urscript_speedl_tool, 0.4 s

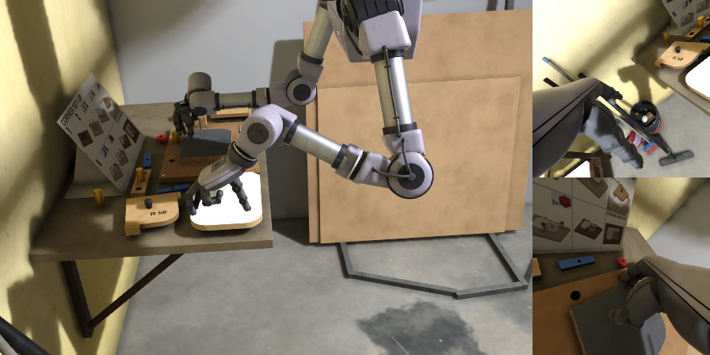R -311 800 1715, 0 100 0, -60 0 80, 38, tips 15 21 124, 23 73 126, 5 73 125, -11 41 65, -27 37 59. L -134 669 1044, 0 100 0, 100 0 -4, 96, tips 15 12 123, 26 -105 124, 5 -106 125, -11 -40 66, -27 -38 60. Base. Camera 876, -2 50 87, 100 5 0

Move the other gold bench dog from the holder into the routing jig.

speedl(in_tool([0.001, -0.016, -0.002, -0.01, 0.00, -0.01]), a=5) # right
rq_move(155) # right
set_thumb([0.000, 0.000, 0.000]) # right
set_index([0.000, 0.000, 0.000]) # right
set_middle([0.000, 0.000, 0.000]) # right
set_ring([0.000, 0.000, 0.000]) # right
set_little([0.000, 0.000, 0.000]) # right
speedl(in_tool([0.000, 0.000, 0.000, 0.00, 0.00, 0.00]), a=5) # left
rq_move(0) # left
set_thumb([0.000, 0.000, 0.000]) # left
set_index([0.000, 0.000, 0.000]) # left
set_middle([0.000, 0.000, 0.000]) # left
set_ring([0.000, 0.000, 0.000]) # left
set_little([0.000, 0.000, 0.000]) # left
set_base([0.000, 0.000, 0.000])
